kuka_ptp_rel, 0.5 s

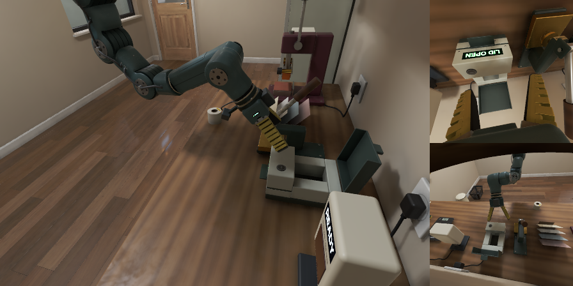R joints -79 4 32 80 13 -80 -19, 113 539 158, -10 62 -78, -98 -18 -1, 92. Torso joints 455. Base. Camera 639 526 514, -77 -25 -59, -27 96 -6

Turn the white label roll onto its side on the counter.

PTP_REL {A1 -2.38, A2 -19.55, A3 5.21, A4 18.31, A5 3.00, A6 -9.65, A7 -5.77}
